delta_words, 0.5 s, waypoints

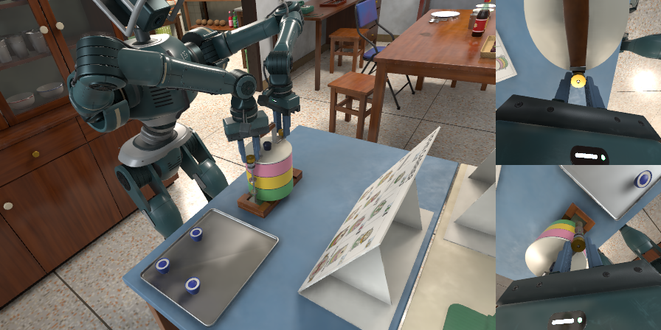R -45 476 723, 1 100 1, -97 1 -25, 26. L 55 478 855, 0 100 0, -61 0 79, 26. Base. Camera 667, -6 57 82, 99 11 0

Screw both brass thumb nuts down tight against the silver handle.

R away 1 cw 48 tipleft 1 open 15 L away 1 cw 48 open 15 B500500500
